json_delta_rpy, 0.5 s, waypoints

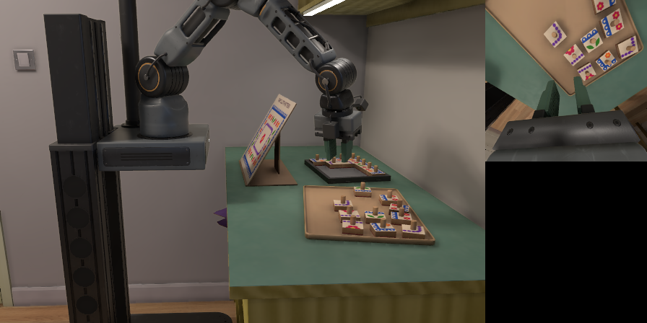R 506 -236 179, 13 17 -98, 78 -63 0, 28. Base. Camera 238 -1207 406, 4 97 -24, 100 -4 0

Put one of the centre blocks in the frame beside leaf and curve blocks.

{"arm": {"position": {"x": 27.0, "y": -59.9, "z": -101.8}, "rotation": {"roll": 4.3, "pitch": -3.6, "yaw": 22.5}}}
